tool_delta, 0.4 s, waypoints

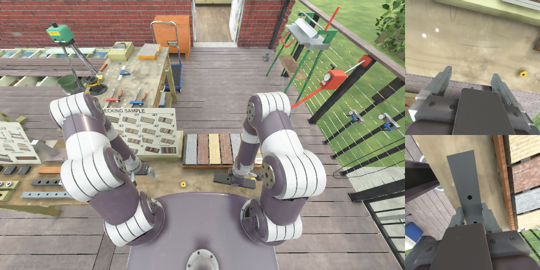R 170 771 249, 0 100 0, 17 0 98, 43. L -314 765 271, 0 100 1, 100 0 1, 94. Base. Head 0 55. Camera 880, 0 82 57, 100 0 0

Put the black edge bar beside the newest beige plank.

R467579500499500551490 L500500500500500500501 B500500500 E500500
